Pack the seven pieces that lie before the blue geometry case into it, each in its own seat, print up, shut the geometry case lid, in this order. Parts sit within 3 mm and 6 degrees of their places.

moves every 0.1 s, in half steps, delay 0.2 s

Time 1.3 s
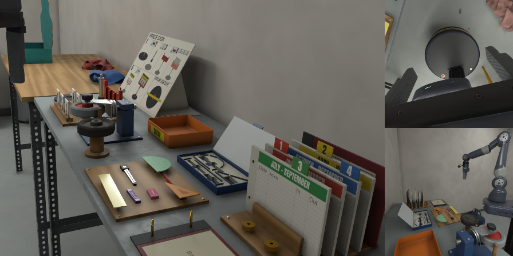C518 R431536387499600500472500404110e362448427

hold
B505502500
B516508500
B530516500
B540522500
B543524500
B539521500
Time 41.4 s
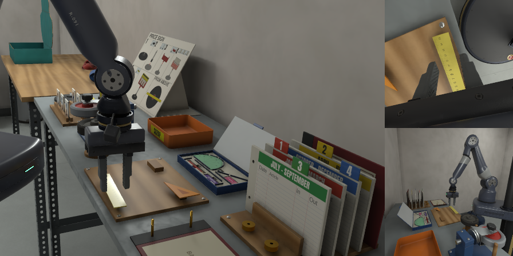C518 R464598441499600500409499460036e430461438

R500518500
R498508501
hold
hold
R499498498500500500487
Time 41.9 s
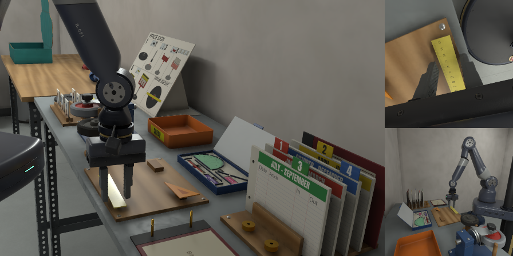C518 R464604441499600500409499460036e436465439

hold
hold
R498500499
hold
R498500499500500500496
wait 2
R505480503
R516464512
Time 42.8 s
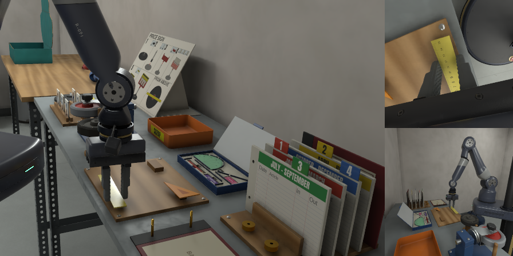C518 R464604441499600499409499460025e436465439

R544468531499498498500
R570484549498496499500
R583494559498496499500
R587498565498496499500
R586500563497496497500
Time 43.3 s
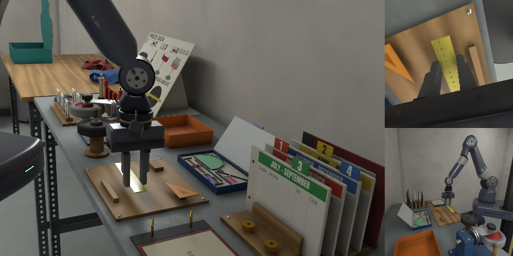C518 R476598449499600498409499458025e434464442

R588498562497496497500
R588498562498496499500
R588498562498496499500
R583500559497496497500
R574504554499496496500
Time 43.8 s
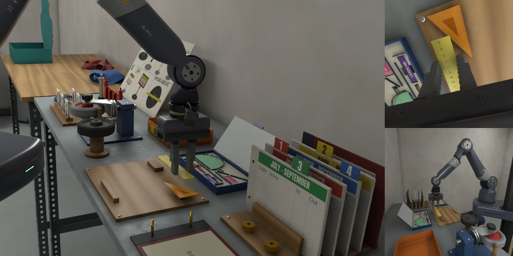C518 R500598466500600495411498455025e444474452

R550514538499496498500
R528522517
R510516506
hold
hold
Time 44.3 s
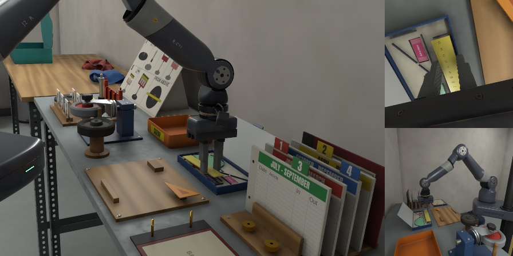C518 R514602476502600493412498452025e453486459

hold
hold
R498502499500502500500
R498506501500504500500
R498506501
R499504502
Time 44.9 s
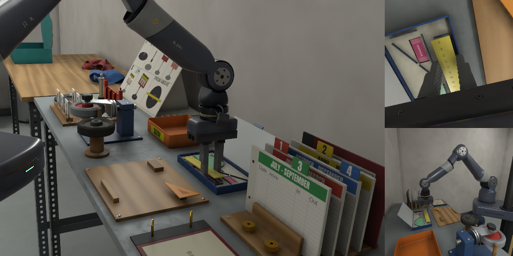C518 R514602477502600493412498453025e453486459

R496502501
hold
R498498499
hold
hold
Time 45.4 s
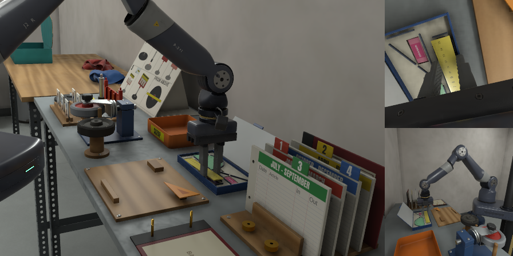C518 R514604477502600493411498454025e454487460

R498498499500500500510
R498498499500500500504
hold
hold
hold
hold
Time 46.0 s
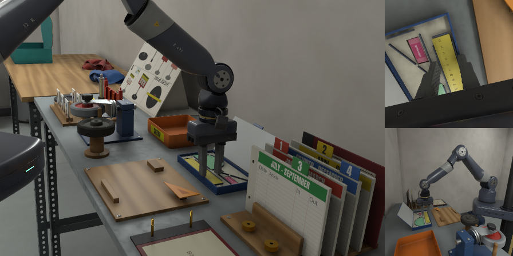C518 R514604477502600493411498454029e454487460

hold
R499488498
R497478497
R488474480502490499500
R478476460502480501523
R471482444503472503500
R466490433503466503500
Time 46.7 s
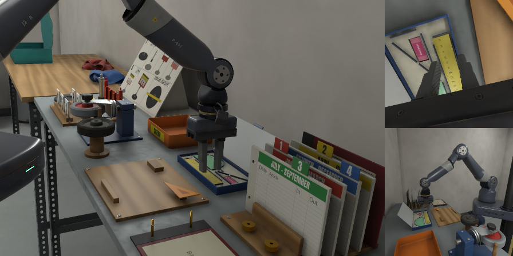C518 R513600476502600494413499451029e452484458

R464494431503464503500
R466494433503464503500
R467494435503464503500
R468496440505468503500
R477498455502476501500
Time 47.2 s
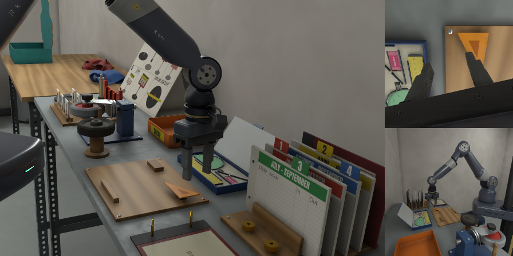C518 R505598459501600497432498427052e448476448

R485502471501486502500
R492502488500494500500
R496500495500498500500
hold
hold
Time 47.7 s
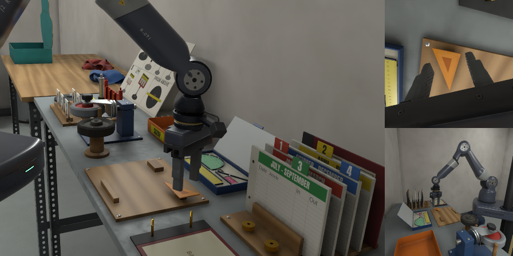C518 R500598449499600500447499415052e446473442

R498516501
R499532502
R499530502
R500518500
R498508499
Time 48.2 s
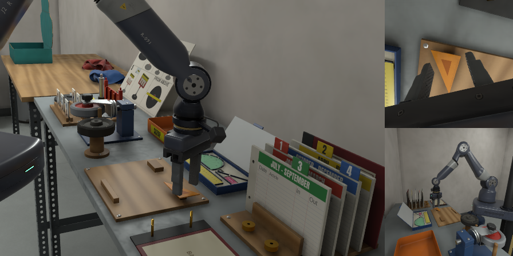C518 R500601449499600500447499415052e448475442

R498502499
hold
R498498499500500500486
hold
hold
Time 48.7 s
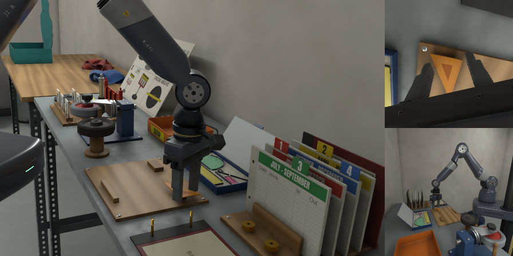C518 R500604449499600500447499415052e450477443

hold
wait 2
R505480505
R516464512
R542470532498500499500
R569484551493498498500
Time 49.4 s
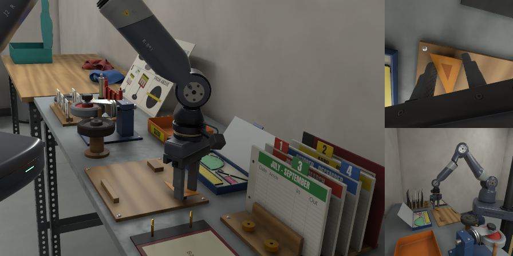C518 R501603449499600499447499415041e449476443

R582494562491498496500
R585498565493500496500
R580502562493500498500
R574504556493500498500
R550514538
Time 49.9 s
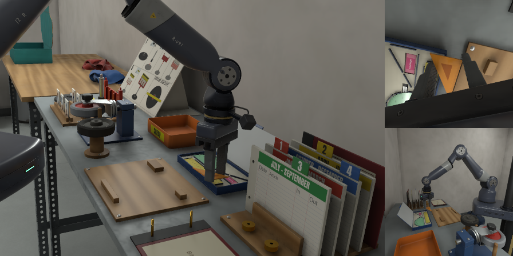C518 R518598463501600494447495415041e454485451

R524520518499500496500
R508514506
hold
hold
hold
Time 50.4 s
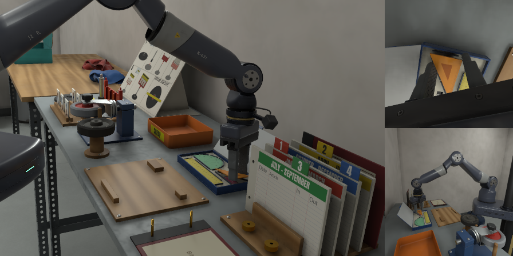C518 R530602472502599490447493415041e461497457

hold
R498502499500502500500
R498506501500504500500
R496506501
R494506502
R496502501
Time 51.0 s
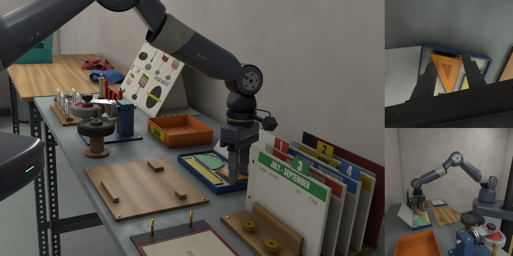C518 R530603472502599490446493416041e461497457

hold
hold
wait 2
R498498499500500500504
hold
hold
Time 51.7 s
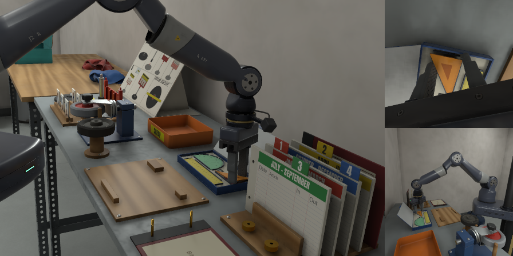C518 R530604472502599490446493416041e461498458

hold
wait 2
R498488499
R498476501502502499500
R502464514503510497500
R504456530507518494483
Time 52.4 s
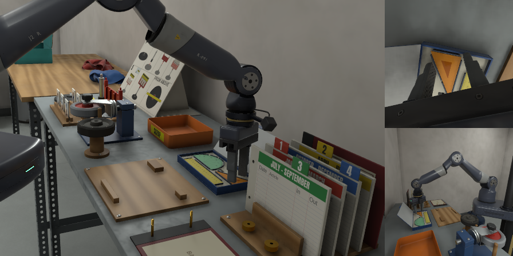C518 R530603472502599490446493416045e461497458

R506446544510526491500
R507440548514532490500
R510438549514532492500
R510438549514532492500
R513436554516532491500
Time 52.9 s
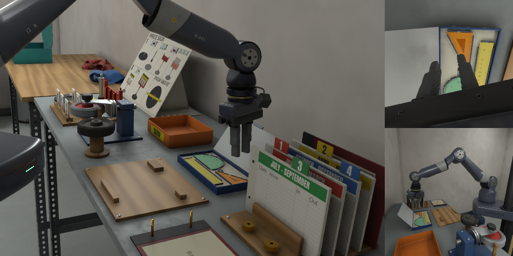C518 R532590482507600497429504430028e457491459

R516440558517530493500
R529458558513524494500
R537476558510518497500
R534492546
R525500528
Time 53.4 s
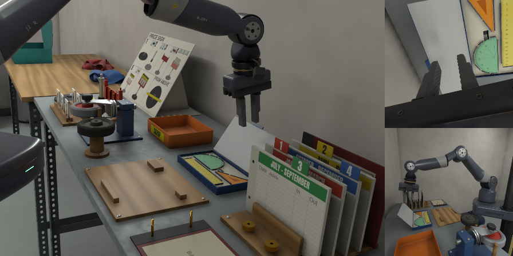C518 R538576498514599507414516452028e455489462

R512502511
R502498501
hold
hold
R500510500
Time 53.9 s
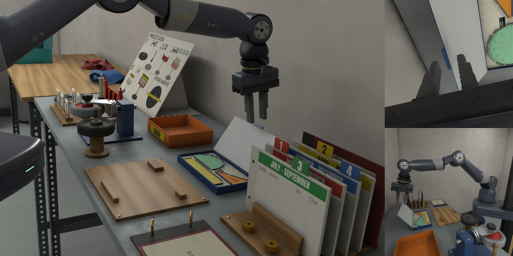C518 R543576503514599508413516454028e458498466

R502522501
R502528501
R498524501499502498493
R486506494501502498500
R471486485503500495500
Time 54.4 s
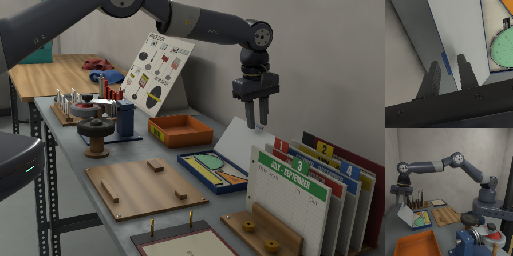C518 R544581504514599508413516454028e460501467

R456478475504500493500
R444480470504500493500
R434486465506500490500
R429492462507500490500
R426506461507500488500
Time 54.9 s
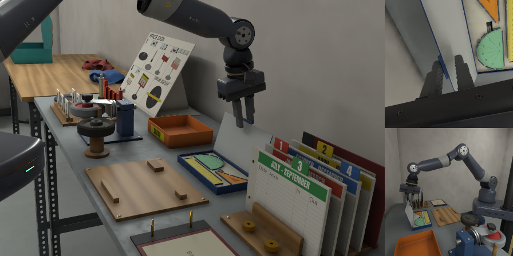C518 R534578499520597511414523455021e452487463

R429520462505500488500
R434534467506500490500
R441542469506500490500
R449546473504500491500
R459546479504500493500
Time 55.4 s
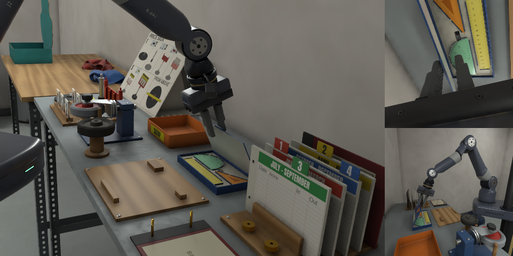C518 R516583489531594517417535457021e440471457

R470546483505500495500
R478544488505500495500
R483540490503500495500
R488534493503500495500
R493530496503500495500
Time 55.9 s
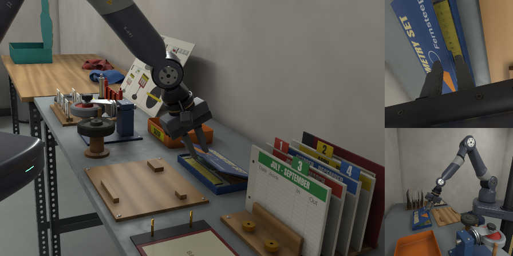C518 R507595485537591520419542459021e440471456

R495526497501500496500
R495520497501500498500
R495516497501500498500
R494508493
R490502493
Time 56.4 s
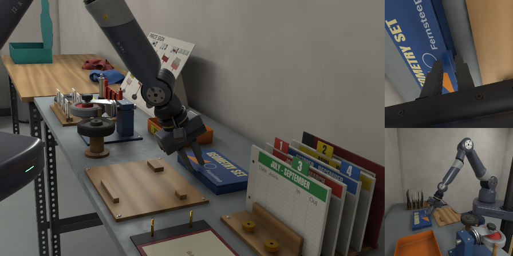C518 R506603484540589522421546459021e444475457

hold
R495498497
hold
hold
R491482496500500500509
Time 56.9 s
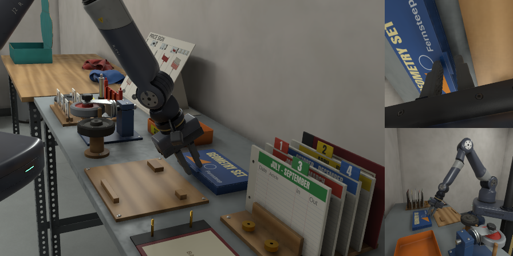C518 R505604483541589522421546459021e445475457

R483466492500500500529
R476454488499500504500
R470450483496500509500
R468444482493500512500
R463438479492500515500
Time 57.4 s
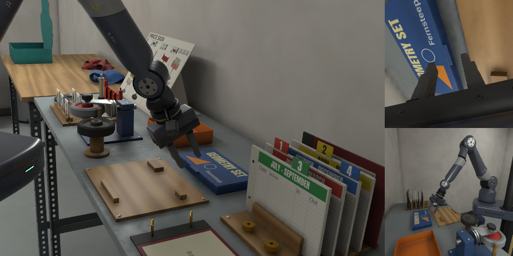C518 R501596482539590521420544459044e440471455

R462436477490500517500
R470448482492500515500
R480468489494500510500
R490486494
hold
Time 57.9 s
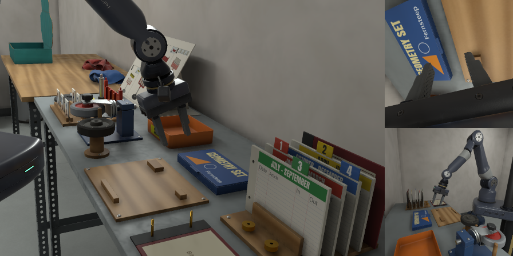C518 R493582477527595514415530456050e426460450

hold
hold
R498498499
hold
hold
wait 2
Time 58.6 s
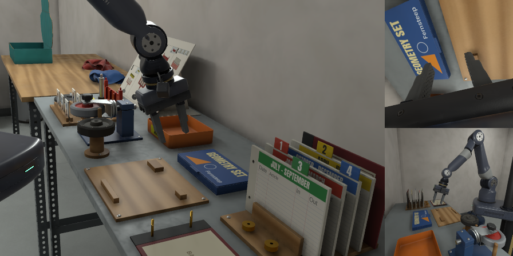C518 R492581477526596514415529456050e425459450

hold
hold
hold
hold
hold
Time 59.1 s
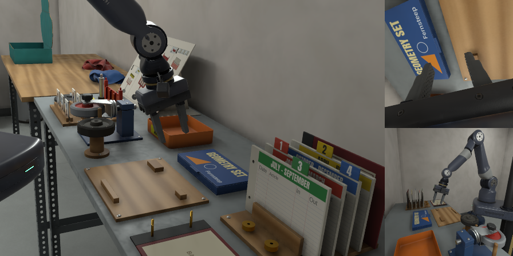C518 R492581477526596514415529456050e425459450

hold
hold
hold
hold
hold
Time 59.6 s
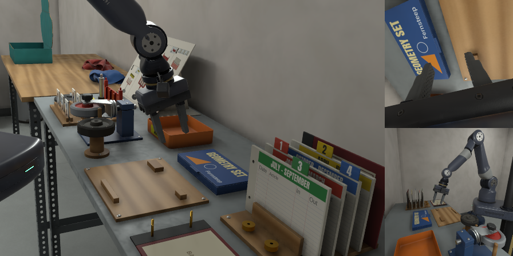C518 R492581477526596514415529456050e425459450

done
